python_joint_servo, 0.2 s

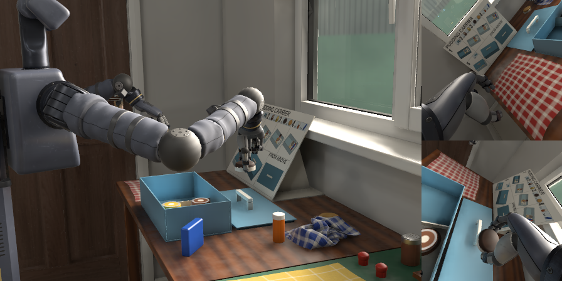R joints 57 62 -47 96 94 -72 -29, 545 -298 154, 1 -1 -100, 57 82 0, 54, tips 15 10 124, 24 79 126, 6 79 125, -11 43 56, -22 42 51. L joints 55 61 -46 119 72 -73 15, 500 220 168, 0 0 -100, -82 57 0, 53, tips 15 -13 124, 24 -80 125, 6 -81 126, -10 -40 66, -21 -39 60. Torso joints 614. Base. Camera -305 -1489 508, 52 84 -19, 85 -53 -3
right.servo_j([1.000, 1.084, -0.820, 1.679, 1.632, -1.251, -0.505])
right.gripper.move(0.054)
right.move_thumb(0.015, 0.010, 0.124)
right.move_index(0.024, 0.079, 0.126)
right.move_middle(0.006, 0.079, 0.125)
right.move_ring(-0.011, 0.043, 0.056)
right.move_little(-0.022, 0.042, 0.051)
left.servo_j([0.955, 1.062, -0.794, 2.081, 1.251, -1.275, 0.265])
left.gripper.move(0.053)
left.move_thumb(0.015, -0.013, 0.124)
left.move_index(0.024, -0.080, 0.125)
left.move_middle(0.006, -0.081, 0.126)
left.move_ring(-0.010, -0.040, 0.066)
left.move_little(-0.021, -0.039, 0.060)
torso.move(0.614)
base.move(0.000, 0.000, 0.000)

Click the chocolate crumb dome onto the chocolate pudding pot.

right.servo_j([0.945, 1.189, -0.818, 1.833, 1.747, -1.234, -0.590])
right.gripper.move(0.039)
right.move_thumb(0.016, 0.023, 0.123)
right.move_index(0.023, 0.072, 0.125)
right.move_middle(0.006, 0.073, 0.124)
right.move_ring(-0.011, 0.043, 0.055)
right.move_little(-0.021, 0.042, 0.051)
left.servo_j([0.955, 1.062, -0.794, 2.081, 1.250, -1.274, 0.265])
left.move_index(0.024, -0.081, 0.125)
left.move_ring(-0.010, -0.040, 0.065)
